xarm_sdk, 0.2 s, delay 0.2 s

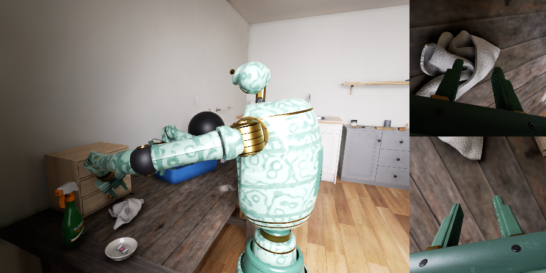R 583 27 135, 13 34 -93, 96 -28 3, 43. L 640 235 104, 8 -56 -82, -33 -79 51, 41. Base. Camera -95 922 539, 42 -89 -19, -91 -42 0
right.set_servo_cartesian([583.5, 27.2, 135.4, 178.1, -21.2, 74.7])
right.set_gripper_position(334)
left.set_servo_cartesian([639.7, 234.8, 103.5, 148.1, -14.3, -13.8])
left.set_gripper_position(313)
base.move(0.0, 0.0, 0.0)

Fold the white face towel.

right.set_servo_cartesian([583.5, 27.3, 135.4, 178.1, -21.2, 74.7])
left.set_servo_cartesian([644.0, 230.7, 90.0, 142.5, -7.6, 0.9])
left.set_gripper_position(255)
base.move(0.2, 0.0, 0.0)
